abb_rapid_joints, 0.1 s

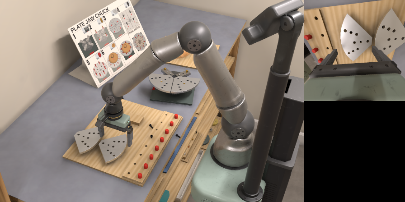R joints -18 22 1 116 -1 42 109, 462 142 63, 0 0 -100, 100 0 0, 110. Torso joints 479. Base. Camera -130 1112 1205, 32 -70 -65, -91 -42 0
MoveAbsJ [-17.7,21.7,1.1,116.2,-0.7,42.0,109.2], vmax, fine, tool0;
g_MoveTo 110.0;
Set_torso [478.9];
Set_base [0.0,0.0,0.0];

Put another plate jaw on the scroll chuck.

MoveAbsJ [-17.3,21.8,1.1,116.6,-0.7,41.5,108.8], vmax, fine, tool0;
